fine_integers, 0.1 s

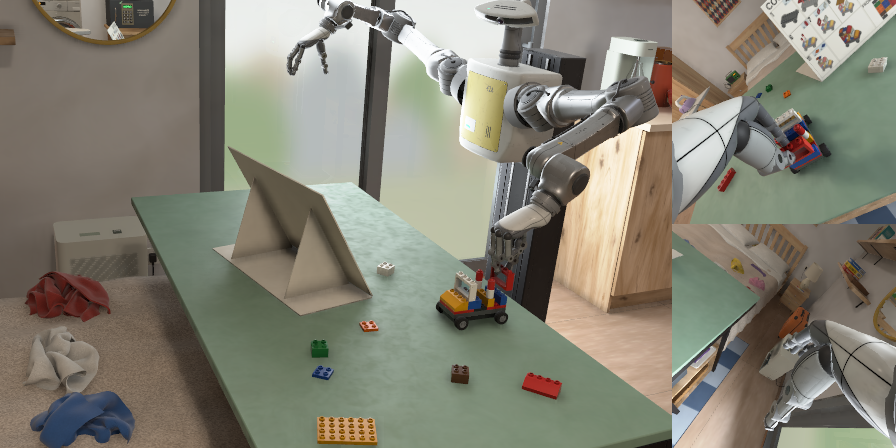R 510 -444 332, 0 0 -100, 100 0 0, 104, tips 9 -10 133, 25 112 135, 6 113 135, -11 113 131. L 502 750 114, 5 1 -100, -100 -3 -5, 2, tips 16 -38 134, 17 -63 136, 7 -49 68, -11 -46 60. Base. Camera 1443 2004 749, -37 -86 -34, -92 38 6
51031,-44421,33205,-22219,-22197,-35,10370,875,-1002,13306,2487,11227,13491,649,11269,13534,-1136,11310,13134,50217,74986,11363,-22192,21585,-490,176,1644,-3761,13391,1727,-6261,13558,694,-4852,6777,-1094,-4644,5995,0,0,0

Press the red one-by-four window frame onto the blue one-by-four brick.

50987,-44442,33221,-22213,-22193,-25,10370,876,-993,13308,2491,11221,13493,655,11266,13535,-1140,11305,13136,50150,74995,11234,-22211,21578,-460,0,2044,-6961,11991,2369,-2975,11867,688,-4823,6743,-1092,-4623,6008,-1,1,2
